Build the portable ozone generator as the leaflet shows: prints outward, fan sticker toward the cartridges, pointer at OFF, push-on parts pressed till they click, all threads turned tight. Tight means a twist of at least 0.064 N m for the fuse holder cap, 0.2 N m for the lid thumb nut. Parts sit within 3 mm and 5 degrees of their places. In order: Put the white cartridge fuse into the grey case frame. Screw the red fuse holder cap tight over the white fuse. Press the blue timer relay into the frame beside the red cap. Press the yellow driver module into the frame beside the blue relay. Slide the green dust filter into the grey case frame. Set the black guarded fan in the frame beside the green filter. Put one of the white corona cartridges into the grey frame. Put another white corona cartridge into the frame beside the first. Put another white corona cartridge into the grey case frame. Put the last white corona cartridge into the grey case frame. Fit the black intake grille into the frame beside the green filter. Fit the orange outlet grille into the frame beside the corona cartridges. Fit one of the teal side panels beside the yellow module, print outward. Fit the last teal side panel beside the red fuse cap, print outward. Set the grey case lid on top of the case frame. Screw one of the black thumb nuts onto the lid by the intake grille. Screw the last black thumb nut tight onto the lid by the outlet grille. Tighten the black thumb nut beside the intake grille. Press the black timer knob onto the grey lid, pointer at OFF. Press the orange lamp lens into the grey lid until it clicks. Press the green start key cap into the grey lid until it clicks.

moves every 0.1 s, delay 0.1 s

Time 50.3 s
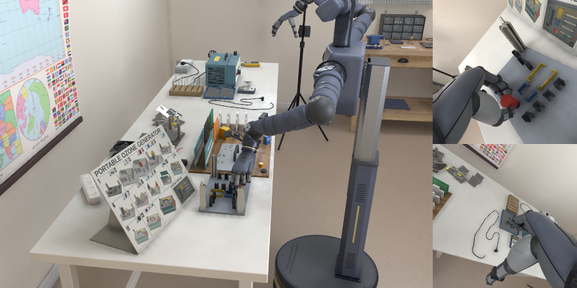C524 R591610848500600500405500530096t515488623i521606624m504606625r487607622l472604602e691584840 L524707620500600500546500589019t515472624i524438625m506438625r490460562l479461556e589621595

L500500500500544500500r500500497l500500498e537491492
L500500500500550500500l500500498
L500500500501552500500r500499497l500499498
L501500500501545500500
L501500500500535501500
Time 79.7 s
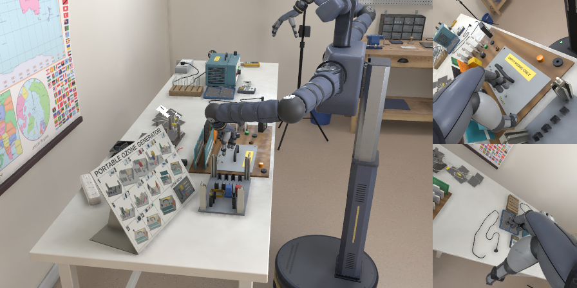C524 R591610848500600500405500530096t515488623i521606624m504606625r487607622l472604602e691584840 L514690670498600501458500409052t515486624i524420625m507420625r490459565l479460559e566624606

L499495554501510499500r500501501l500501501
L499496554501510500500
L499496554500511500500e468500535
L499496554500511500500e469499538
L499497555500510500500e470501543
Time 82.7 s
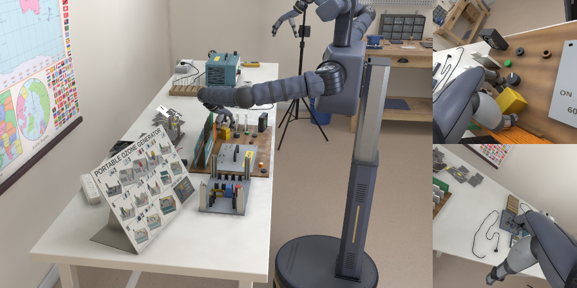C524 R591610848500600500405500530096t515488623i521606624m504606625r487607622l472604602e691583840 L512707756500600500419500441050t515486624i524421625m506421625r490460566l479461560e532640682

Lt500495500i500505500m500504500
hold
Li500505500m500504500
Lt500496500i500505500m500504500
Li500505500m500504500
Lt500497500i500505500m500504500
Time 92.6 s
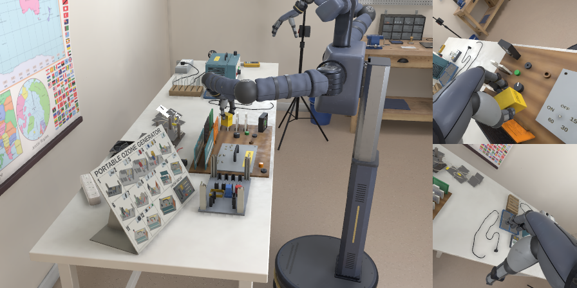C524 R591610848500600500405500530096t515488623i521606624m504606625r487607622l472604602e691584840 L514683742499600501437500422028t515474624i524431625m506431625r490460557l479460552e532626656

L495486449499494499500r500498499l500499499e516491456
L495488448499494500500e518495459
L495491448500494500500e521496459
L495493447500493500500e523497462
L495495446499493499500e523498465
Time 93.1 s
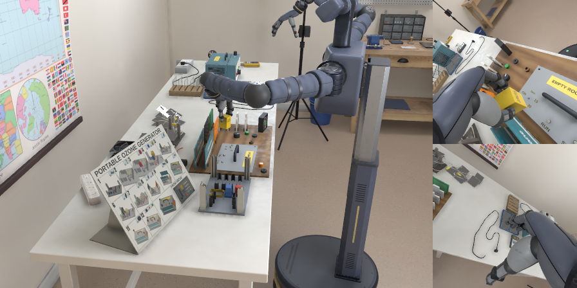C524 R591610848500600500405500530096t515488623i521606624m504606625r487607622l472604602e691584840 L511675714500600500446500416028t515474624i524431625m506431625r490458556l478459551e541621632

L495497446499493499500e525499468
L495498447500493500500e525500470
L495499448500493500500e526500473
L495500448500493500500e525500476
L495502447499493500500t504472490r500499500l500499500
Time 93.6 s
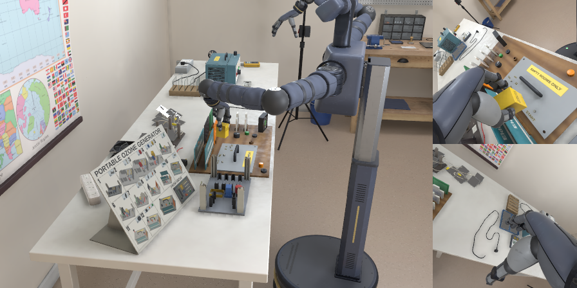C524 R591610848500600500405500530096t515488623i521606624m504606625r487607622l472604602e691584840 L508674685500600501458500409028t515474624i524431625m506431625r490458556l478459551e555621615

L495504446499493500500
L495505447500493499500
L495507448500494499500
L494510448499494500500
L495512449499494500500
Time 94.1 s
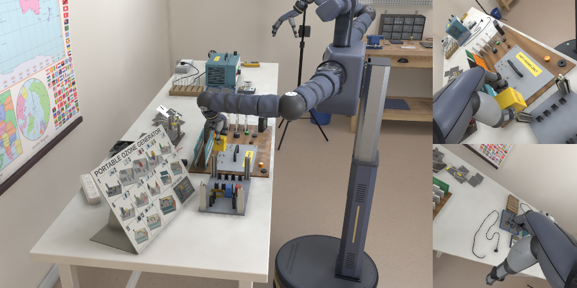C524 R591610848500600500405500530096t515488623i521606624m504606625r487607622l472604602e691584840 L506676657501600501470501405028t515474624i524431625m506431625r490457556l478458551e567622605

L495515449500494500500
L495519451500494500500
L495525454499494500500
L497531463499495500500
L498537476499496500500
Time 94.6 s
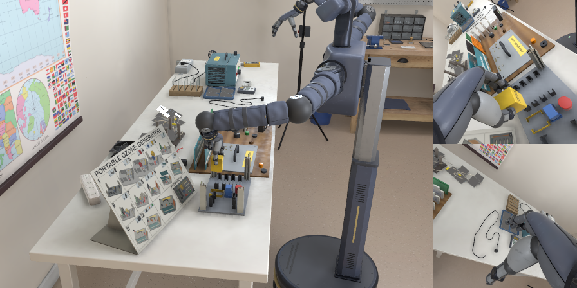C524 R591610848500600500405500530096t515488623i521606624m504606625r487607622l472604602e691584840 L503686630501600501481501402028t515474624i524431625m506431625r490457556l478458551e571623603

L498536487e493505505
L499527495e492503506
L500515499500499501500
hold
L501501500
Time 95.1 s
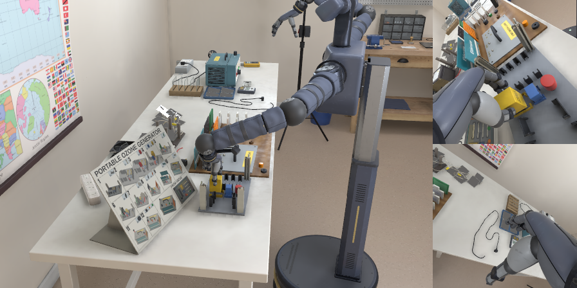C524 R591610848500600500405500530096t515488623i521606624m504606625r487607622l472604602e691583840 L503702622501600500485500401028t516474624i524431625m506431625r490457556l478458551e567626605

hold
hold
hold
L500500502
hold
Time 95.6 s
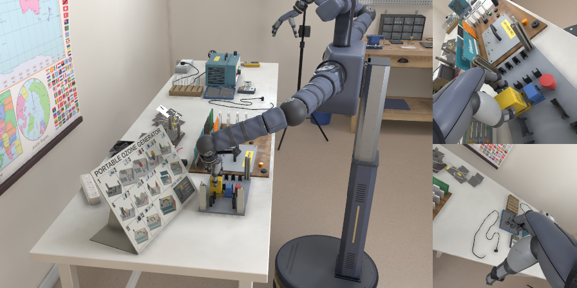C524 R591610848500600500405500530096t515488623i521606624m504606625r487607622l472604602e691583840 L503702622500600500486500401028t516474624i524431625m506431625r490457556l478458551e568626605

L501501501
hold
L500500501501500499500i497515495m500514495
hold
L500499500500500500500
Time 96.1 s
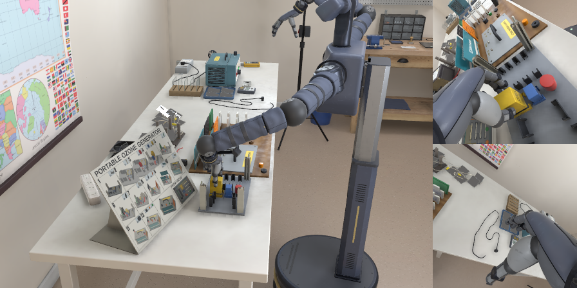C524 R591610848500600500405500530096t515488623i521606624m504606625r487607622l472604602e691583840 L503703623501600501486501401028t516474624i524431625m506431625r490457556l478458551e567627605

hold
hold
hold
hold
L501501500500500501500
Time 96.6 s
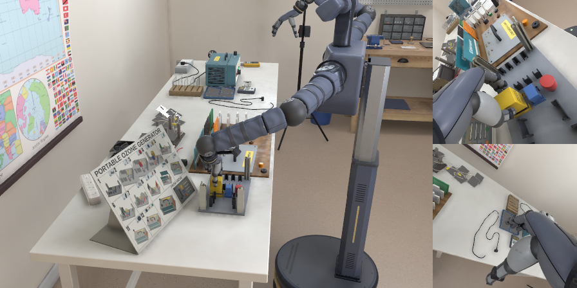C524 R591610848500600500405500530096t515488623i521606624m504606625r487607622l472604602e691583840 L503703623501600501486501401028t516474624i523431625m507431625r490457556l478458551e567627605

L501503500
L501505500
L501505500
hold
hold
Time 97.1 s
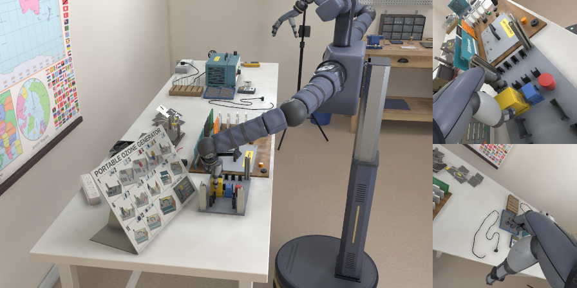C524 R591610848500600500405500530096t515488623i521606624m504606625r487607622l472604602e691583840 L503704623500600501486501401028t516474624i523431625m507431625r490457556l478458551e568627605

hold
L500504500
L500506500
L500508500
L500509500
L500511500
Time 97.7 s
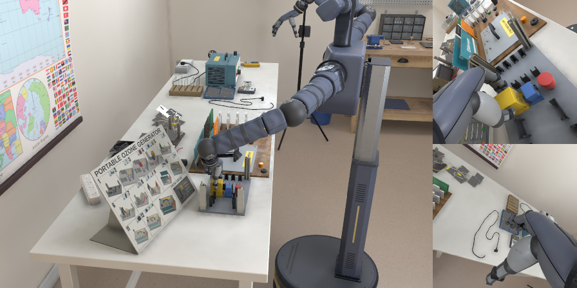C524 R591610848500600500405500530096t515488623i521606624m504606625r487607622l472604602e691583840 L503706623500600501486501401028t516474624i523431625m507431625r490457556l478458551e567628605

L500512500499501500500
hold
hold
L500505499t502471490i499513497
L500502499
L500500499
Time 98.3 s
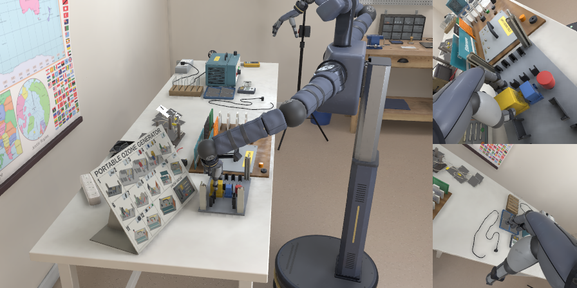C524 R591610848500600500405500530096t515488623i521606624m504606625r487607622l472604602e691583840 L503707623499600500485500401028t515475624i523432625m507432625r490457556l478458551e567628606

L500498500
L500498500
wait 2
Lt501485497i499507499m499507498
Lt500499500i500501500m500501500
Lt500501500i500499500m500499500
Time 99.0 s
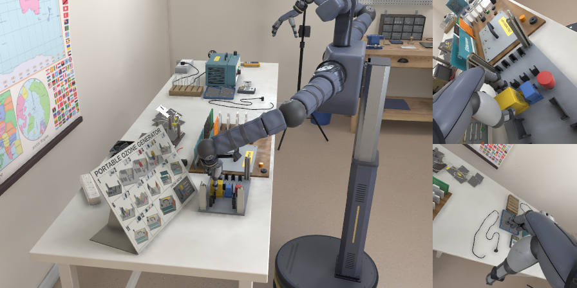C524 R591610848500600500405500530096t515488623i521606624m504606625r487607622l472604602e691583840 L503706623500600500485500401029t516475624i523431625m507431625r490457556l478458551e567628606

Lt500502500i500497500m500497500
Lt500503500i500496500m500496500
Lt500506500i500494500m500494500r500501502l500501501
Li500497500m500496500r500502504l501502505
Lr500501503l500501503
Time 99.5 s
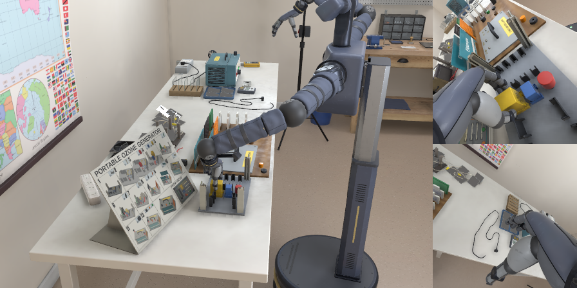C524 R591610848500600500405500530096t515488623i521606624m504606625r487607622l472604602e691583840 L503706623499600500485500401038t516479625i523426626m507426626r490457556l478458551e567628605

Lr500501506l501502506
Lt499500500
L501495500r500501505
L501487500l500500502
L500475504500498500500r500500502
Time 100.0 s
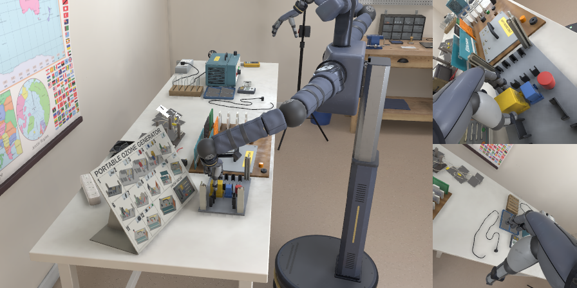C524 R591610848500600500405500530096t515488623i521606624m504606625r487607622l472604602e691583840 L503705623499600500485500401043t515482625i523425625m507424626r490459564l479461558e568627605

L499464510500496500500r500500501l500500501
L499463522500493500500
L499470537500491500500
L498478548501489500500
L497484553501487500500
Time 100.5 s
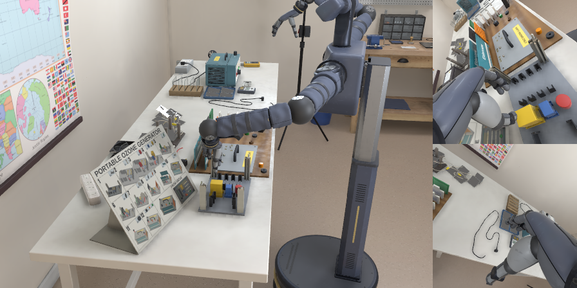C524 R591610848500600500405500530096t515488623i521606624m504606625r487607622l472604602e691583840 L503689632499600499495499400043t515482625i523425625m507424626r490460566l479461559e573623601

L497487553500486500500
L498489553500486500500
L498490554501486500500
Re500500499 L498491554501485500500e488497506
L498492554501484500500
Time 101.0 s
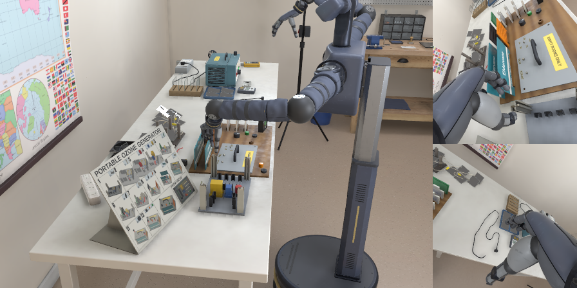C524 R591610848500600500405500530096t515488623i521606624m504606625r487607622l472604602e691583840 L501682661500600499520500402043t515482625i523425625m507424626r490460566l479461559e572623602

L497493554501484500500
L498495554500484500500
L498495554500484500500
L498496554501483500500e471496523
L498496555501483500500e470494527
